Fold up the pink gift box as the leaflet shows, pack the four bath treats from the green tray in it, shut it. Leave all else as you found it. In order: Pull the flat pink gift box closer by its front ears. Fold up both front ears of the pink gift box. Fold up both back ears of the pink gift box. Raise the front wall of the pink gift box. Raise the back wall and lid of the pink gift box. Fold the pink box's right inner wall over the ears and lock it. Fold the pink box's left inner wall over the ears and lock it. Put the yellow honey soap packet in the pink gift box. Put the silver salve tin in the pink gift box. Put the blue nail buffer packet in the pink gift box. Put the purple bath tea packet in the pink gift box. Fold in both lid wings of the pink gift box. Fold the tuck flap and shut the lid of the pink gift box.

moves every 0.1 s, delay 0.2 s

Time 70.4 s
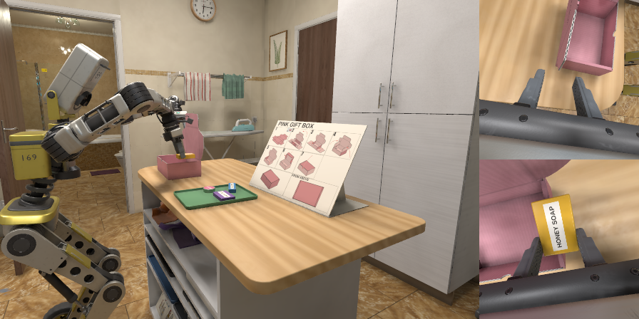C510 R434557570524596512545499411050e417495492 L420536648529576442411500455043e342514648

R481502563
R482502559
R487501544
R493501526
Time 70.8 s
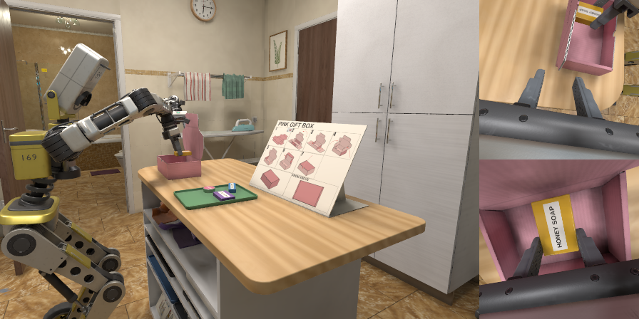C510 R426558597524596512545500411050e411498519 L420536648529576442411500455043e342514648

R499500511
hold
hold
hold
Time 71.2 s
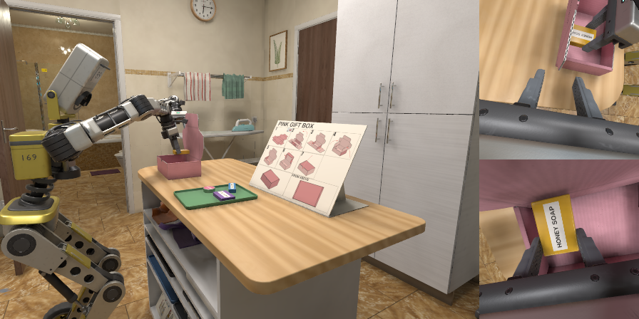C510 R422559611524596512545500411050e404503532 L420536648529576442411500455043e342514648

hold
hold
R501499500
hold
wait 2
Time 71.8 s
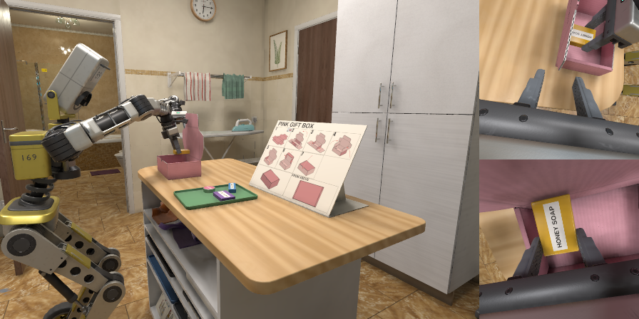C510 R422559611524596512545500411050e404503532 L420536648529576442411500455043e342514648

R500514500
R500528500
R500535500
R500533500
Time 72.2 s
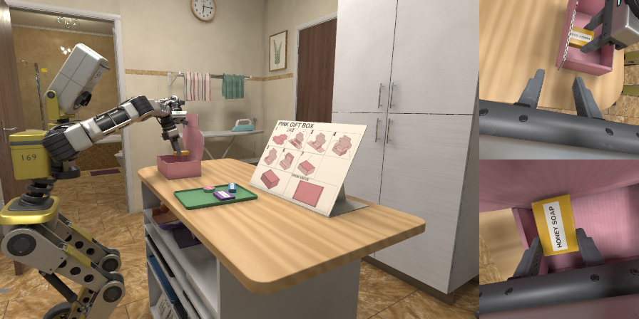C510 R422563611524596512545500411050e405504532 L420536648529576442411500455043e342514648

R500528499
R500522500
R500516500
R499512500
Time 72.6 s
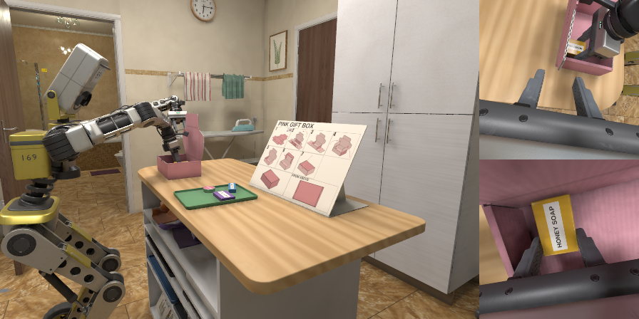C510 R422576611524596512545500411050e407509533 L420536648529576442411500455043e342514648

hold
R500501500500500500510
R501500500500500500508
hold
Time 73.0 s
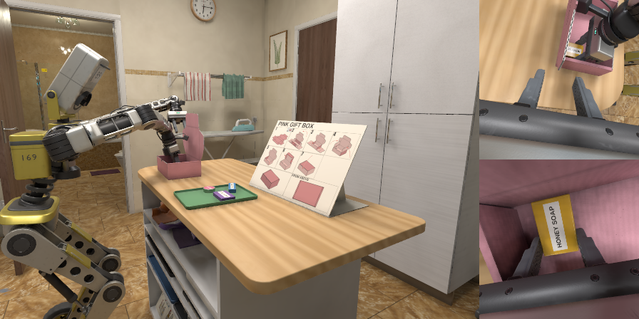C510 R422580611524596512545500411050e407512533 L420536648529576442411500455043e342514648

hold
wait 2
R500489500
R499477499
R494463497
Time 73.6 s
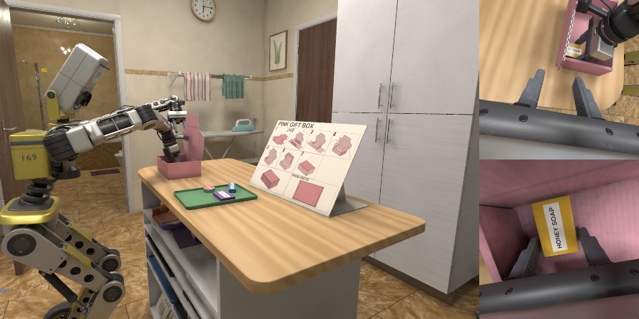C510 R422580611524596512545500411058e407512533 L420536648529576442411500455043e342514648

R492457492500501500500e495474490
R504467474500505500500e504473475
R518483455500508500500
R525491445500510501500
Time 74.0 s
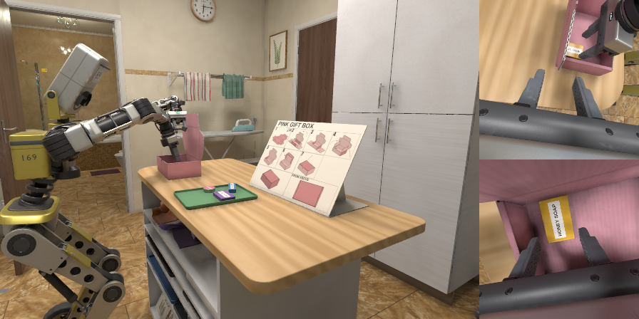C510 R420566609525596512545500411058e406504531 L420536648529576442411500455043e342514648

R526491444500510501500
R526491444499510501500
R526492444499510501497
R526493445500511501500
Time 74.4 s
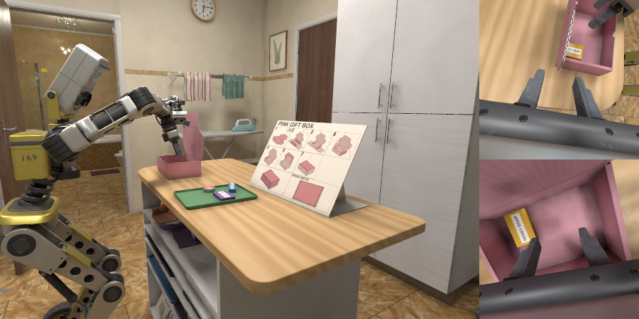C510 R429560588526596510533501405058e413496511 L420536648529576442411500455043e342514648

R526494445500512501500
R528498445499515501500e501498458
R530501446499518501500e499500463
R531505448499521501500e500504467
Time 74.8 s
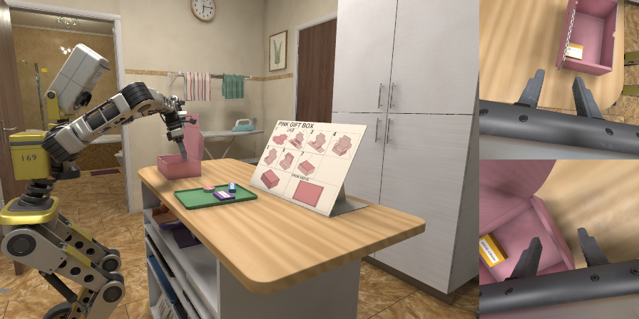C510 R440557564526596506517501401055e417494490 L420536648529576442411500455043e342514648

R532508448500523501500e501507470
R533510449500524501500
R532510449500524501500e502515475
R532509449499524501500e503519477
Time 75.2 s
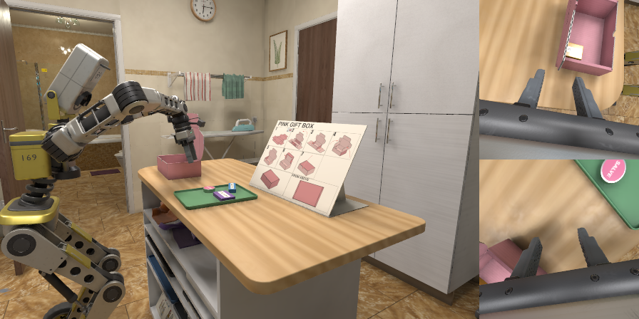C510 R454558541525597498487501401055e417496475 L420536648529576442411500455043e342514648

R531509451499524501500e502516481
R523506464500518501500
R513504478500510501500
R506501491500504500500
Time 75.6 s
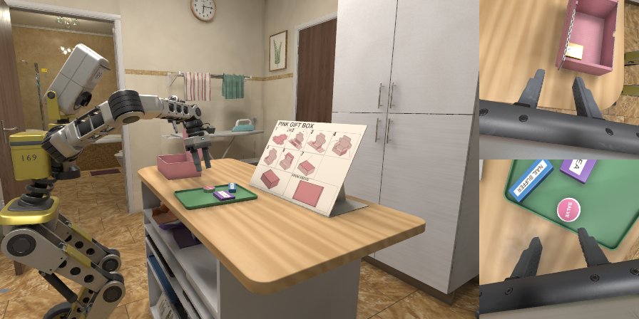C510 R468562520520597489452500412055e418502465 L420536648529576442411500455043e342514648

hold
hold
hold
hold
hold
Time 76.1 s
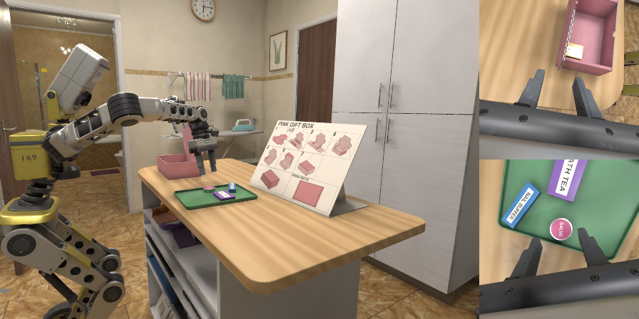C510 R471563514519598488444500417055e418504463 L420536648529576442411500455043e342514648

R499500501
hold
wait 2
R501514500
R502528499500500500497
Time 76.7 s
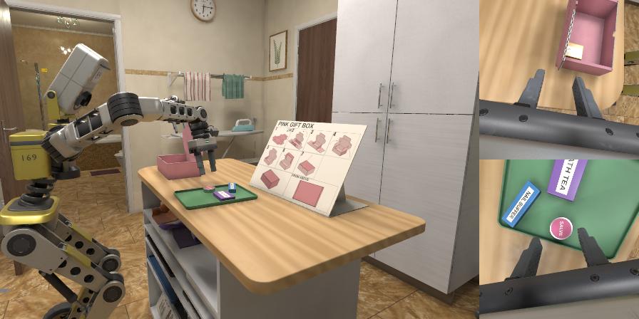C510 R471563514519597488444500417055e418504463 L420536648529576442411500455043e342514648

R502535498
R501531499e507518499
R500523500e505517497
R500514500e503512498
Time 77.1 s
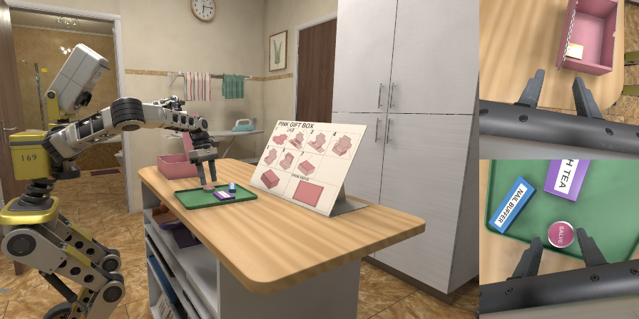C510 R472575514519597488444500417052e419507463 L420536648529576442411500455043e342514648

R500506500
R500501500500500500490
hold
hold
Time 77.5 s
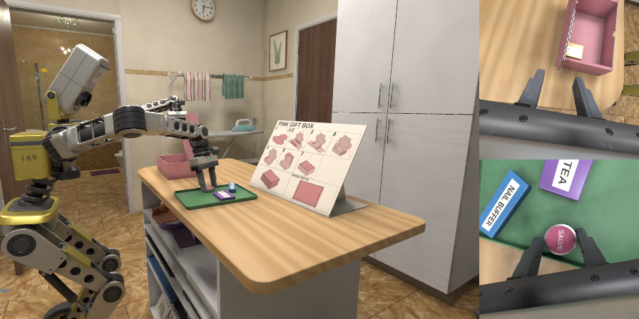C510 R472580514519597488444500417051e421513462 L420536648529576442411500455043e342514648

hold
R500500500500500500496
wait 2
R499474502500499500500
R495451506500496500500
R482451519500485500500
R470468532499475500500
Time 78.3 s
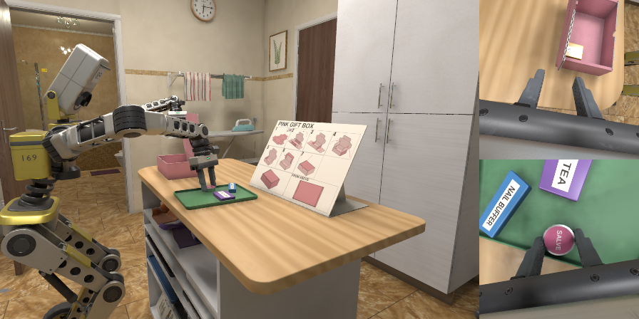C510 R471576514519597488445500417045e420511462 L420536648529576442411500455043e342514648

R463482541499468500500
R460490544500466500500
R459494544501466501500e500490513
R459494544501466501500
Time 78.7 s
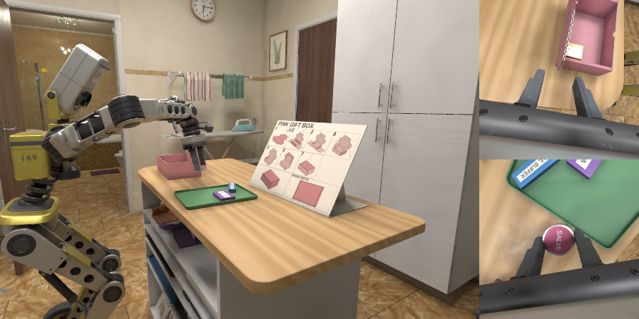C510 R460560526522597494475499403045e418505464 L420536648529576442411500455043e342514648

R459494546500468500500
R460496548500471500500
R464498552500479501500
R468500554501488501500
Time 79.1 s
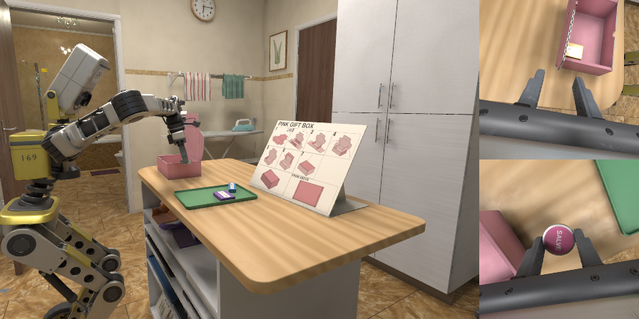C510 R443558545522597505524499403045e419501471 L420536648529576442411500455043e342514648

R472501556501495500500
R473502556e492493556
R474502557
R475502557
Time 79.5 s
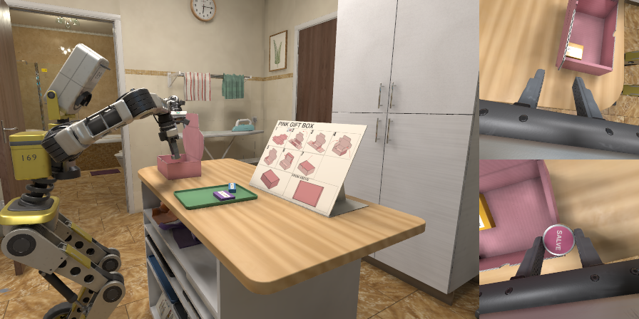C510 R430557565520597510544500410045e420499491 L420536648529576442411500455043e342514648

R474503556
R476503554
R482502540
R490501524
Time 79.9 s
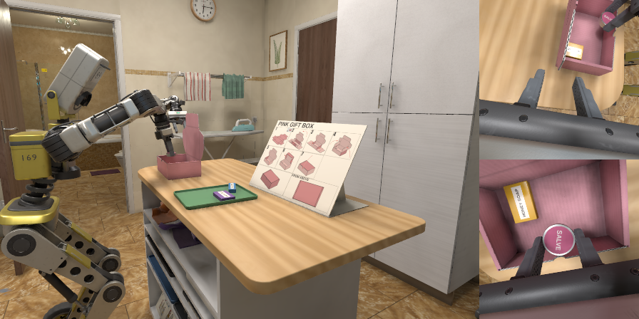C510 R417559593520598509545500411045e413499516 L420536648529576442411500455043e342514648

R497500510
hold
hold
hold
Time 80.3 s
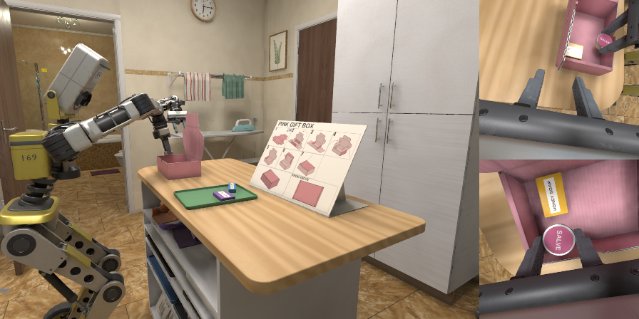C510 R411559605520597510545500411045e407502528 L420536648529576442411500455043e342514648

hold
hold
hold
R501500499
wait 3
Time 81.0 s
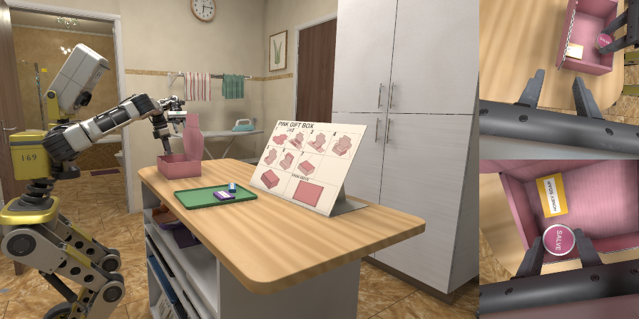C510 R412559605520597510545500411045e407502527 L420536648529576442411500455043e342514648

R500514500
R500528501
R499534501
R499532500
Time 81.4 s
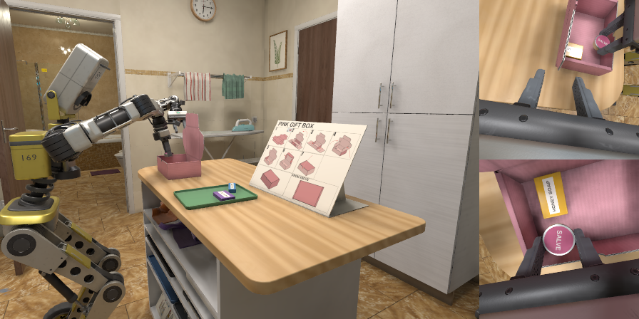C510 R412563604520597510545500410045e408502527 L420536648529576442411500455043e342514648

R500528500
R500522500
R499516500
R499511500
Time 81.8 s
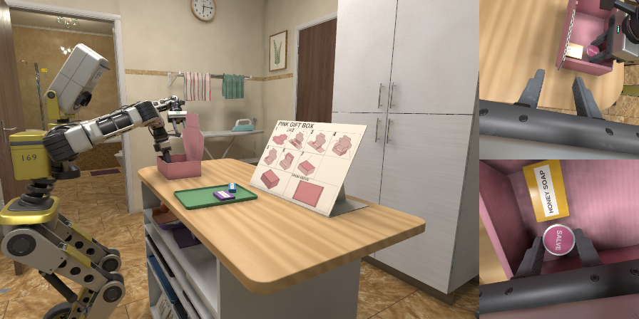C510 R412576605520597510545500410045e410508529 L420536648529576442411500455043e342514648

R500506500
R500502500500500500510
R500500500500500500508
hold
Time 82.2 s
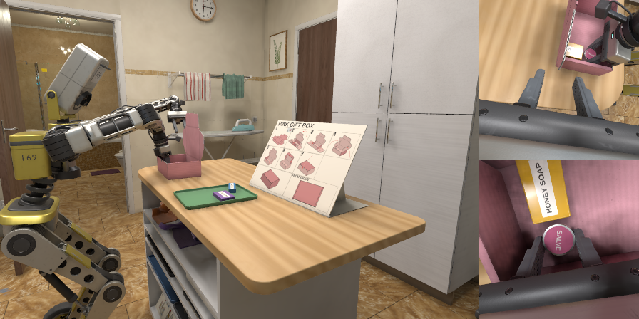C510 R412580605520597510545500411045e410511529 L420536648529576442411500455043e342514648

hold
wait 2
R500489500
R500476500
R501463500
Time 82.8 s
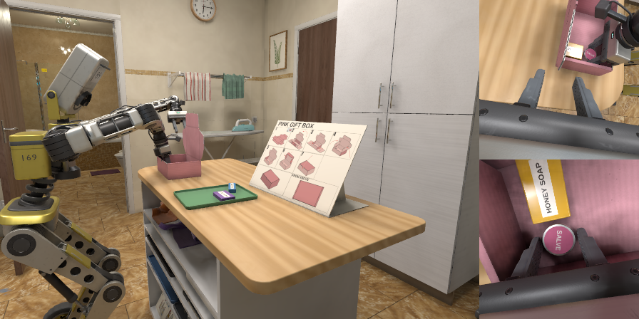C510 R411580605520597510545500411053e410511529 L420536648529576442411500455043e342514648

R503457497
R515467479500496500500
R527482459501491499497
R534490449502489499500
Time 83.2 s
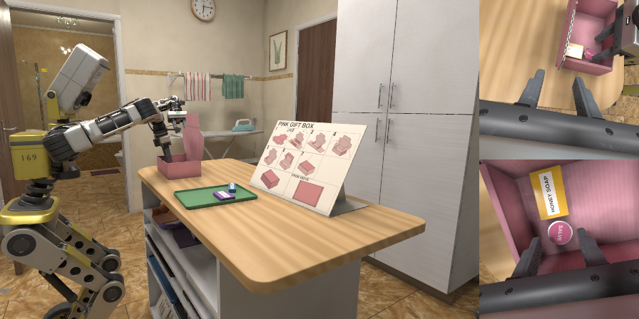C510 R412566604520597510545500411053e409505527 L420536648529576442411500455043e342514648

R534491448502490499500e520495440
R534491449502490499500e514498440
R534491449502489499500e510503441
R536493449501489499500
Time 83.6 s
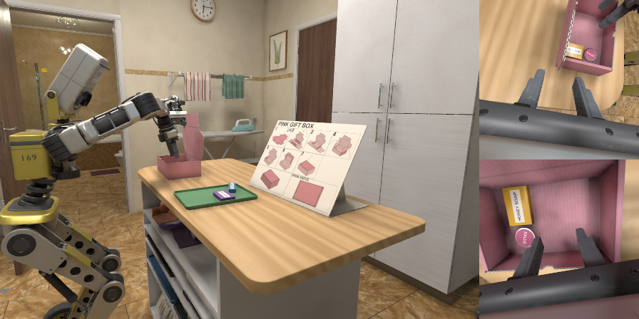C510 R425560585520597516557502418050e418501504 L420536648529576442411500455043e342514648

R537494450501488498500
R538497453502486498500
R541500456503484498500
R544504458503482498500
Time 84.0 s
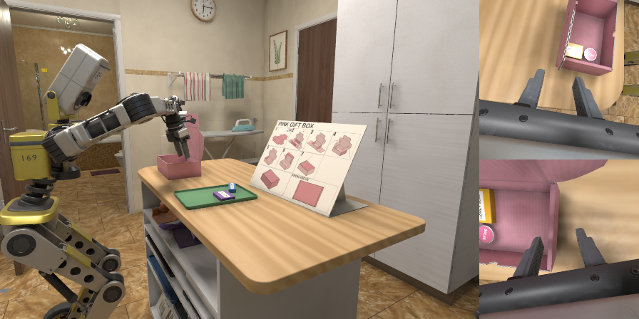C510 R440556563519596522570503429050e421504479 L420536648529576442411500455043e342514648

R546506460503480498500
R546507460504480498500e496517475
R546507460504480497500
R546507460504479497500
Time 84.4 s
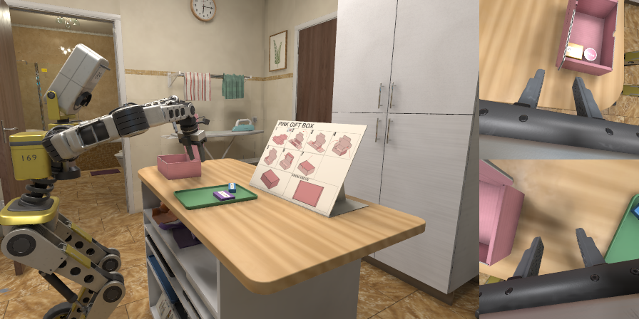C510 R459558545514594531586504449050e421513462 L420536648529576442411500455043e342514648

R545507461504479497500
R541507464503481497500
R538506467503483497500
R531505473502486497500
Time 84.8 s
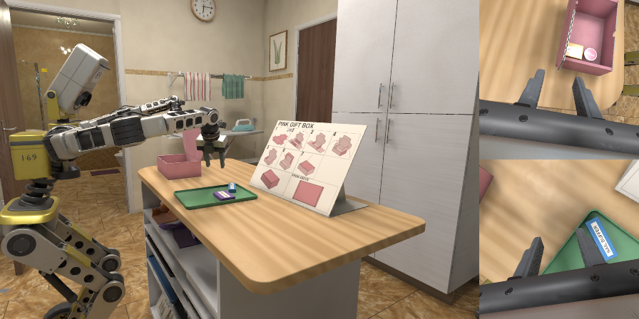C510 R479560527506591541597503478050e421520458 L420536648529576442411500455043e342514648

R522504480502490498500
R512502489501494499500
R505500496
hold
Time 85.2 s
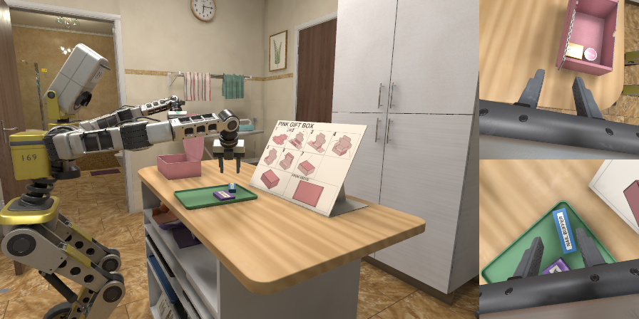C510 R492563515500589545600501498050e424523467 L420536648529576442411500455043e342514648

hold
hold
hold
R500514499500499500500
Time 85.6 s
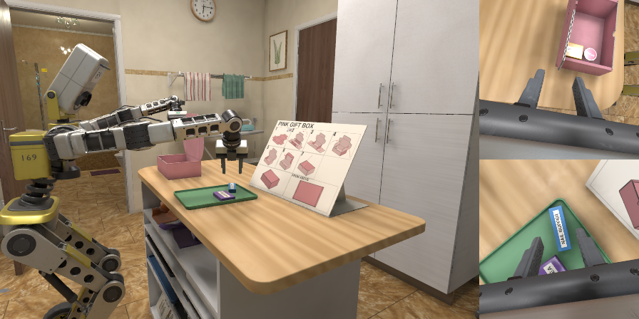C510 R493563514499589545600500500050e425523469 L420536648529576442411500455043e342514648

R499528499500498500500
R499535499500498500500
R499532499
R500524500
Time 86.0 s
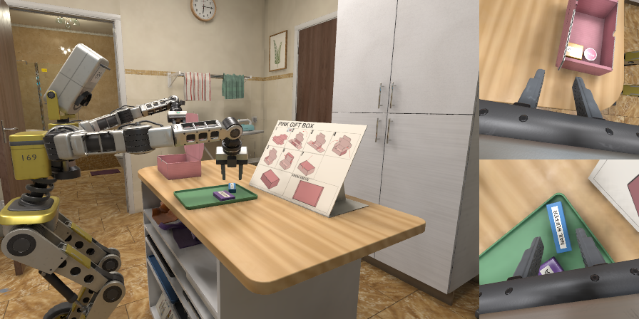C510 R493570514499589545600500502050e425526468 L420536648529576442411500455043e342514648

R500514500
R500506500
R500502500500500499474
hold
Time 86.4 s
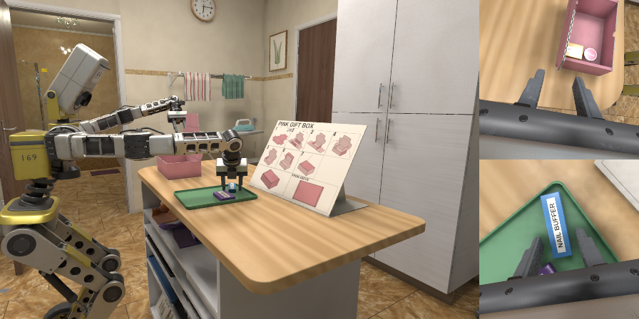C510 R493579514498589545600500503050e425531467 L420536648529576442411500455043e342514648

hold
hold
hold
R500500500500500501496
hold
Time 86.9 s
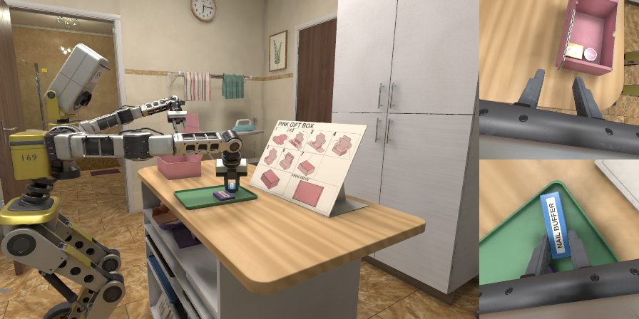C510 R493580514499589545600499503027e425531466 L420536648529576442411500455043e342514648

R500500500
hold
R500495500
R498473502500501499500
R495453505500503499500
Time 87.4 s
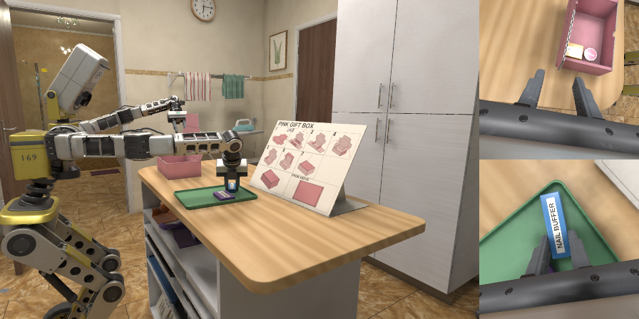C510 R493580514498589545600500503027e425531467 L420536648529576442411500455043e342514648

R486458511500509500500e493478483
R477475518500514501500
R472485521500517501500
R466488526500521500500
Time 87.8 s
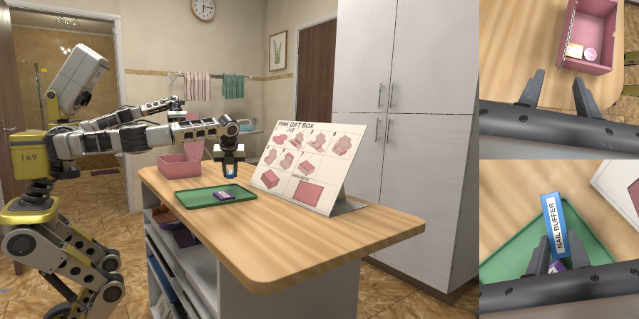C510 R490565517502589545600499497027e423524463 L420536648529576442411500455043e342514648

R459493531500525500500
R454495535501527500500
R452495536501529501500
R451495537501530501500e501480512
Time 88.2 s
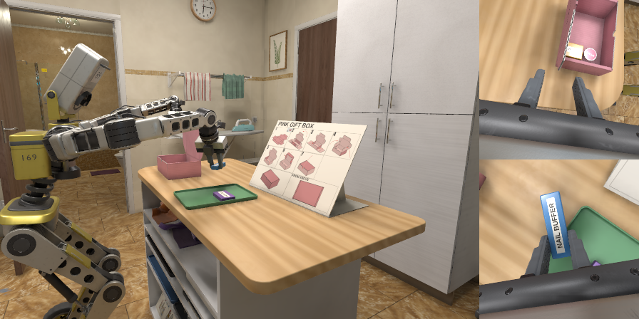C510 R476560527516589542594499466027e418520452 L420536648529576442411500455043e342514648

R451495537500530501500
R452495537500528501500
R453496538500527501500
R458498544501521500500
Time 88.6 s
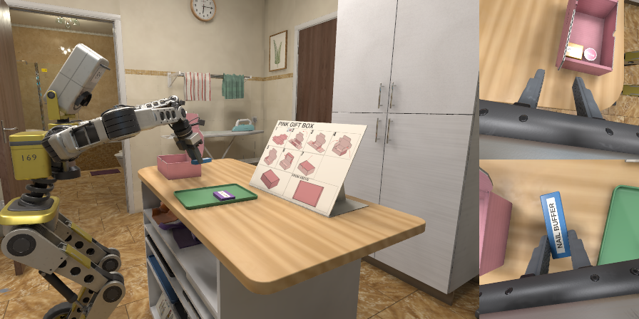C510 R458558541531589534575499434027e418512456 L420536648529576442411500455043e342514648

R464500550501514500500e504480561
R469502554500507501500e500484564
R473503557e496491563
R475504559
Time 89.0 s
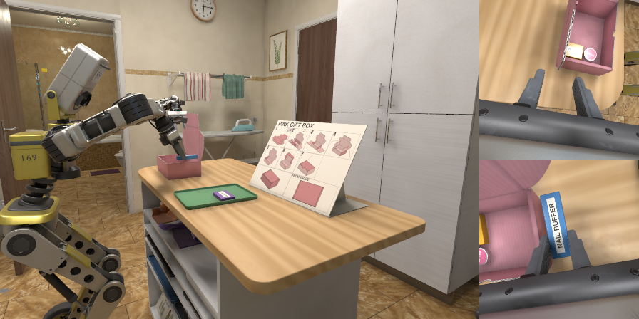C510 R437557562541589521547499412027e421503479 L420536648529576442411500455043e342514648

R476504559501500500500
R480502547
R487502530
R495500514
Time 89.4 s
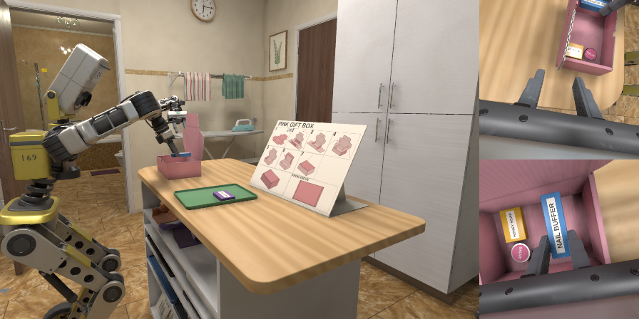C510 R426558587541589519544499410027e418501506 L420536648529576442411500455043e342514648

R499500505
hold
hold
R500514499497500507500
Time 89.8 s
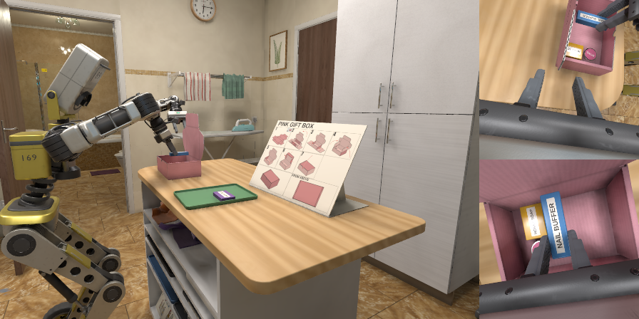C510 R422559595541589520545500411027e415502514 L420536648529576442411500455043e342514648

R500529499494500513500
R501535500493500515500
R500533500493500513500
R499527500496500508500
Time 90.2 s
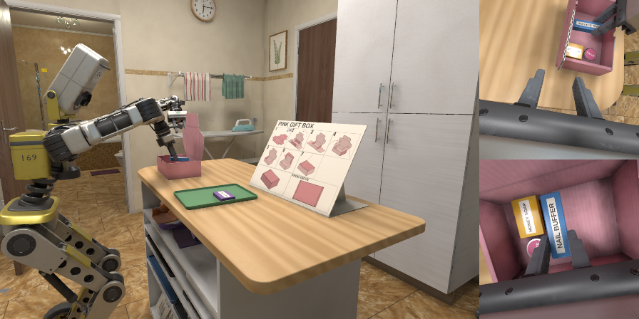C510 R422567595529594515545500410027e417506515 L420536648529576442411500455043e342514648

R500521500
R500515500
R500512500
hold
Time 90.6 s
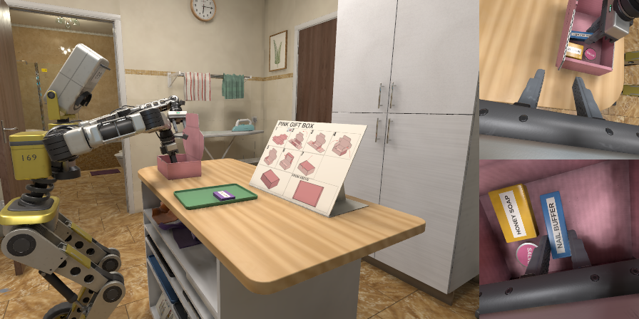C510 R422577595520597510545500410028e418514518 L420536648529576442411500455043e342514648

R501504500499500501510
R500502499499500501508
hold
R500500500500500500500
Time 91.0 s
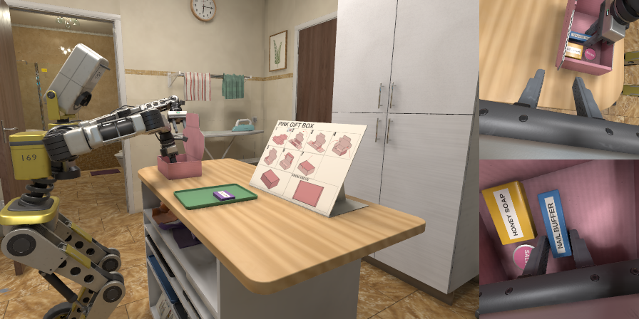C510 R422580595520597510544500410038e418515518 L420536648529576442411500455043e342514648

hold
hold
R500489500
R500476500
R499462499
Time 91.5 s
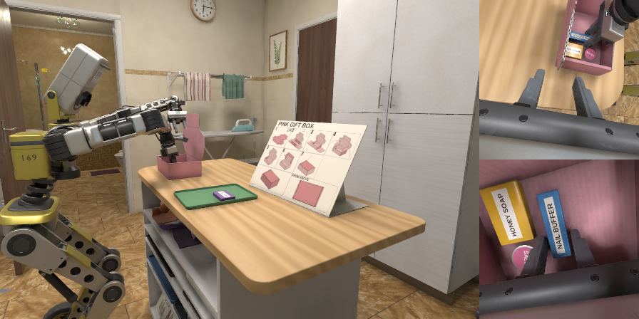C510 R422580595520598509544500410035e418516519 L420536648529576442411500455043e342514648

R499457495500499500511
R510466478500492500500
R524481459500485500517
R531489449500482500500e515497442
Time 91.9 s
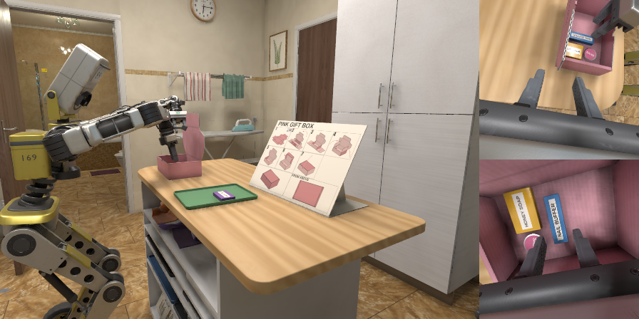C510 R422564593520597510547500411047e417509517 L420536648529576442411500455043e342514648

R531489449500481500510
R530489450500481500500
R531491449500480500504
R531495449499479500500
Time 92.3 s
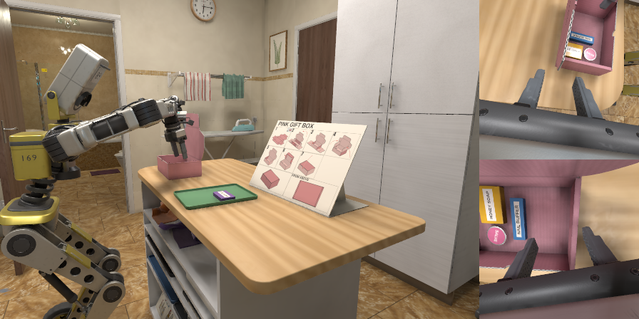C510 R435558572517597516568500427067e423507494 L420536648529576442411500455043e342514648

R532499450499478500500
R533503451499477500500
R534505450499477500500
R533506450500476500500e493511469
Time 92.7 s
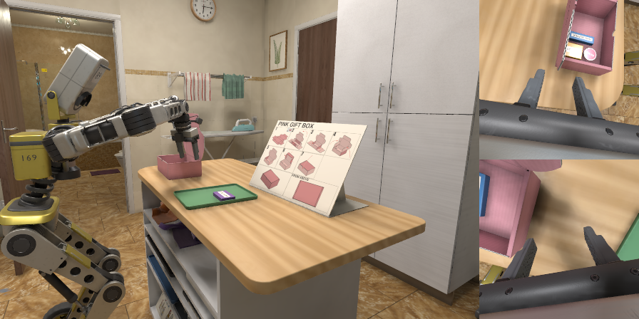C510 R448556550511597520588500452071e423512473 L420536648529576442411500455043e342514648

R533506450500476500500
R533506450500476500500
R533507451499475500500
R534507450499475499500
